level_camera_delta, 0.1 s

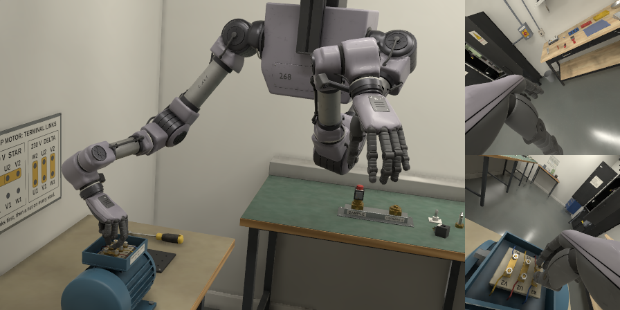R -278 656 1464, 0 100 0, 91 0 -42, 12, tips 16 33 124, 22 60 125, 5 61 125, -11 41 63, -27 38 57. L 271 284 1053, 0 100 0, -24 0 97, 96, tips 15 12 123, 26 -105 124, 5 -106 125, -16 -106 122, -40 -102 103. Base. Camera 883, 2 26 97, 100 -7 0

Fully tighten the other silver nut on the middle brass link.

R500500501500500500501t500500500i500500500m500500500r500499503l500500501 L500501500500500500500 B500500500
